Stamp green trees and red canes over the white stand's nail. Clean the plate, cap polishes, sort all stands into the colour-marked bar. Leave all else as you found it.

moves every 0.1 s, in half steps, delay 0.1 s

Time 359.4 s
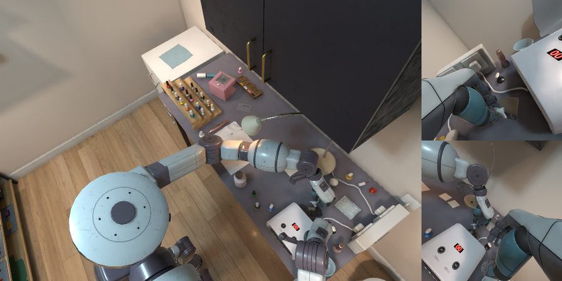C558 R554775301500600500567500575046t521525653i534591655m509592655e523780184 L579821349500600500431500573000t523454655i534435655m511436656e457776402

hold
hold
hold
Ri500501500
Rt500494501i499508502m500492496
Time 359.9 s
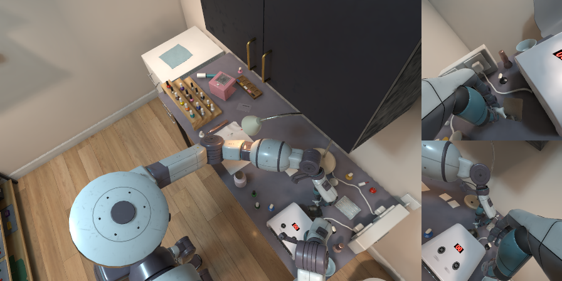C558 R554775301500600500567500575046t521525653i534591655m509592655e523780184 L579821349500600500431500573000t523454655i534435655m511436656e457776402

Rt500482502i495521502m498477481
Rt500472501i494530500m499466458
Rt501472498i491524497m500473452
Rt500479496i492517495m502488461
Ri495508497m501497484
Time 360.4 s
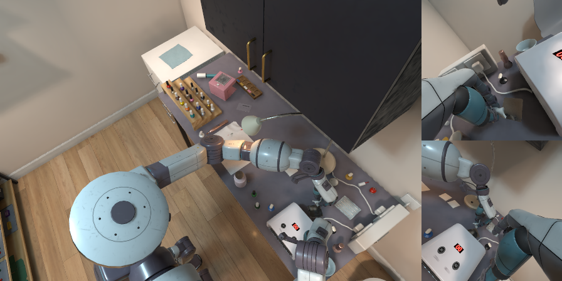C558 R554775301500600500567500575077t522492653i524625654m508554601e523780184 L579821349500600500431500573000t523454655i534435655m511436656e457776402

Rm500499493
Rm500500497
hold
hold
Rm500500499
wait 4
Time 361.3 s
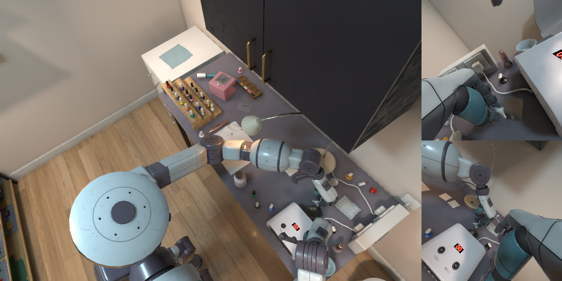C558 R554775301500600500567500575085t521486652i522629653m508554593e523780184 L579821349500600500431500573000t523454655i534435655m511436656e457776402

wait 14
R515510515500496498500t500508502i499491502 L481504509500492500500
R534520532498492494500t500511502i499488502 L461508522500482498500
R551530549498486492500t500513501i499487501 L440514538498472498500
R562536562498482492500t500512500i500489500 L432514540498468498500e417522557
R568542566498480492500t500510500i500490500 L438510536498472498500
R572542568497480490500t500510500i500490499 L450506527498480498500
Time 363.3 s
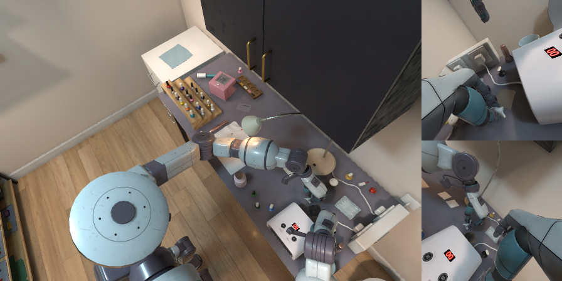C558 R566782312504600498558499582060t521502653i521612655m508554593e527784195 L566823356502600500418501557000t523453655i534435655m511436656e440781415

R574544568497480488500t501509499i501489493 L450506527498480500500
R574544568499480488500t501510492i502489487 L442504532498474500500
R572542568499480488500t502511485i503491483 L428502542498468500500
R570540568499480488500t502509483i502492488 L419500551498464500500
R570542570497480490500t502506487i502492494 L417498555498462500500e406508538
